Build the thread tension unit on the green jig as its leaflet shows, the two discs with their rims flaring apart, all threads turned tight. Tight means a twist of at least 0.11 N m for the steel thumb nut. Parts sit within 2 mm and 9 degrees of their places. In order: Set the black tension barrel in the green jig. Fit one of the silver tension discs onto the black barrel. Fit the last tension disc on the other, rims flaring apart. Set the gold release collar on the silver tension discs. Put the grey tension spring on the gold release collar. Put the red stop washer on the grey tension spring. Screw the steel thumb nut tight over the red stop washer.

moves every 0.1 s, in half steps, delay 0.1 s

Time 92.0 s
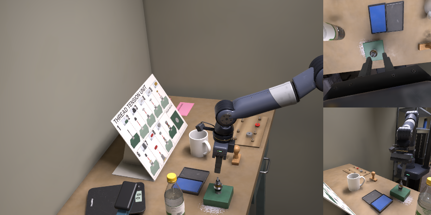C529 R528740567485599503522500598033e615653559

R553496599500500496500
R551498598500500496500
R552500601500498496500
R553500599
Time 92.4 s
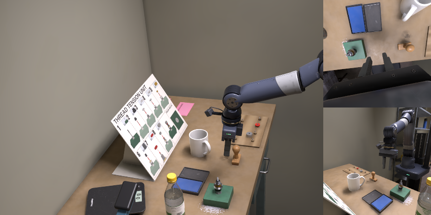C529 R539739588488599502521500598033e622650566

R553498599499500497500
R553498599500500496500
R552500601500498496500
R552500601
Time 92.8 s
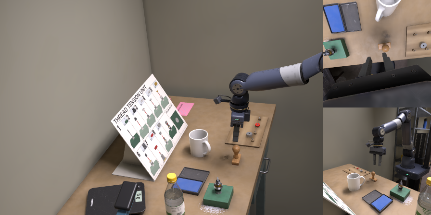C529 R551739610490600502521500598033e626650574

R551498598502500496500
R551498598500500496500
R553500599500498496500
R553500599
